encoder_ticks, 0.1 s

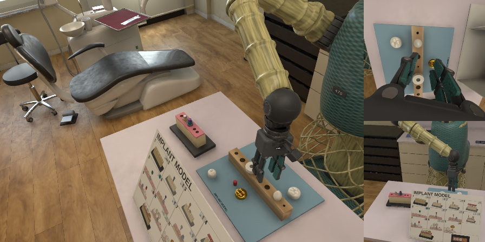R joints 127 8 61 104 -63 -59 2, 646 174 146, 12 5 -99, 98 -19 11, 39. Torso joints 585. Base. Camera 982 545 794, -20 -72 -66, -92 37 -12
3492,2138,2744,3228,1332,1374,2074,39,585,0,0,2048

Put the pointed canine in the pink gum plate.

3448,2098,2785,3164,1376,1298,1924,40,584,0,0,2048
